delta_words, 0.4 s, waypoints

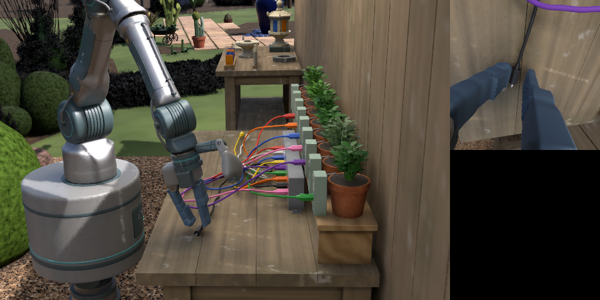R -67 577 1226, 22 97 -6, 95 -22 -23, 22. Base. Camera 610, -1 31 95, 100 3 0

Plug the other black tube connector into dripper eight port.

R right 2 down 22 away 3 tipaway 0 B500500500
